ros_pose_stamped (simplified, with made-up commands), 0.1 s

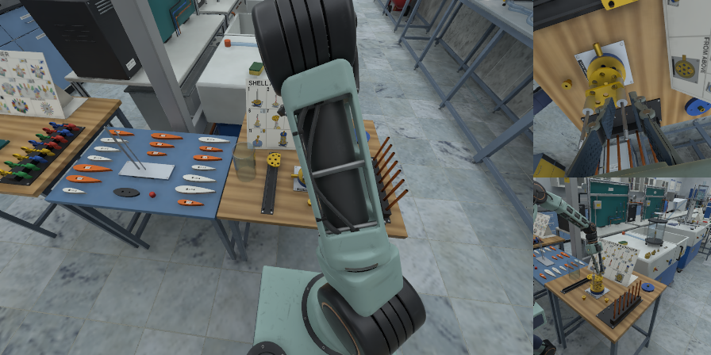R 538 30 165, 0 -34 -94, 100 0 0, 29. Base. Camera -7 144 704, 58 7 -81, 12 -99 0
pose: {position: {x: 0.5385, y: 0.0303, z: 0.1654}, orientation: {x: 0.697, y: 0.695, z: -0.123, w: 0.122}}
gripper: {position: 0.0287}
base: {forward: 0.0000, left: 0.0000, turn_left: 0.000}

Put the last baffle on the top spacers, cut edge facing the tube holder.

pose: {position: {x: 0.5418, y: 0.0422, z: 0.1875}, orientation: {x: 0.756, y: 0.636, z: -0.118, w: 0.100}}
